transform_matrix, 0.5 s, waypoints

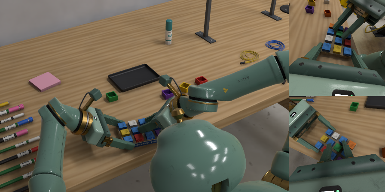R 623 -234 35, 69 25 -67, 32 -95 -2, 34. L 651 -177 15, -38 -76 -53, -90 44 0, 88. Camera -28 418 804, 57 -57 -59, -70 -71 1
right matrix: 0.644 0.320 0.695 0.623 0.203 -0.947 0.249 -0.234 0.738 -0.019 -0.675 0.035; gripper: 0.034
left matrix: -0.233 -0.897 -0.376 0.651 -0.478 0.442 -0.759 -0.177 0.847 0.003 -0.532 0.015; gripper: 0.088

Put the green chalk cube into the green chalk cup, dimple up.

right matrix: 0.643 0.328 0.692 0.623 0.207 -0.945 0.255 -0.234 0.738 -0.021 -0.675 0.032; gripper: 0.026
left matrix: -0.229 -0.902 -0.367 0.651 -0.481 0.432 -0.763 -0.177 0.846 0.002 -0.533 0.015; gripper: 0.086
